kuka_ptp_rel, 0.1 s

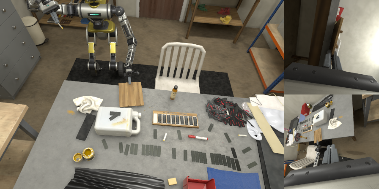R joints 125 55 -77 100 104 -83 54, 462 -193 1134, 61 37 -70, 12 -91 -39, 1. L joints 28 25 -26 64 -82 -17 26, 682 318 710, 100 8 0, -1 0 100, 5. Torso joints 241. Base. Camera 1622 340 1848, -59 6 -81, 3 100 4

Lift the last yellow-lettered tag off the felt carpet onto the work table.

R: GRIP(0.2)
L: GRIP(0.1)
